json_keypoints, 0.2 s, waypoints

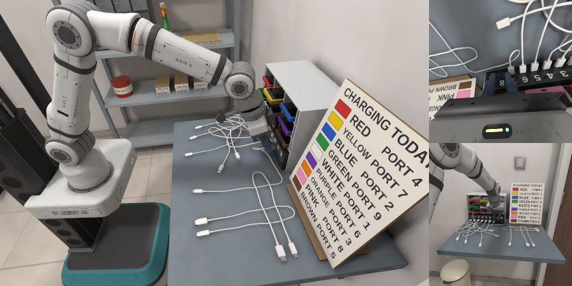R 696 -67 62, 39 -2 -92, 3 100 0, 21. Camera 559 -555 508, -3 75 -66, 100 0 -5
{"arm": {"points": [649.3, -64.8, 172.9, 695.0, -87.2, 62.3, 696.3, -46.3, 62.1]}}

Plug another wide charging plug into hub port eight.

{"arm": {"points": [642.6, -142.0, 173.9, 675.8, -187.1, 65.5, 698.2, -149.3, 65.6]}}
